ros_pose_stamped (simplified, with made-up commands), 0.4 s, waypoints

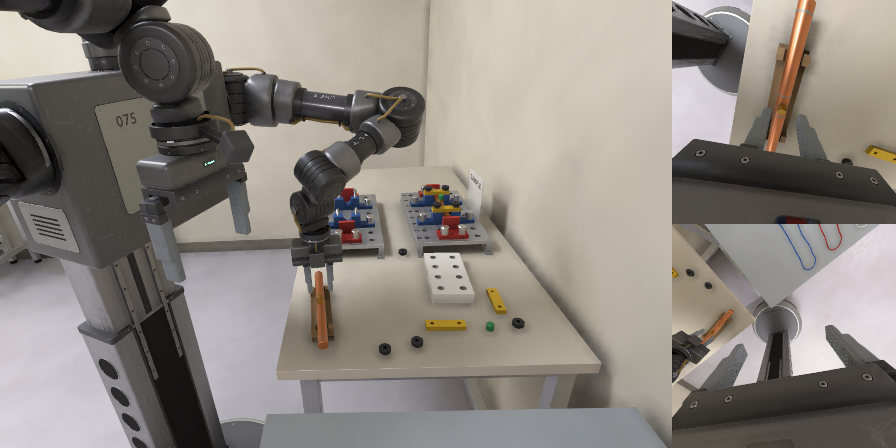R 352 -161 389, 0 0 -100, 0 -100 0, 110. L 296 188 87, 0 1 -100, 87 49 0, 36. Camera 680 -471 611, -40 81 -43, 90 42 -6
right_pose: {position: {x: 0.3524, y: -0.1612, z: 0.3891}, orientation: {x: 1.000, y: -0.001, z: 0.000, w: 0.000}}
right_gripper: {position: 0.1100}
left_pose: {position: {x: 0.2965, y: 0.1882, z: 0.0874}, orientation: {x: -0.503, y: -0.864, z: -0.003, w: 0.002}}
left_gripper: {position: 0.0359}

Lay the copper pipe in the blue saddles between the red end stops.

right_pose: {position: {x: 0.3525, y: -0.1593, z: 0.3894}, orientation: {x: 1.000, y: 0.000, z: 0.000, w: 0.001}}
left_pose: {position: {x: 0.2940, y: 0.1861, z: 0.0330}, orientation: {x: -0.505, y: -0.863, z: -0.001, w: 0.000}}
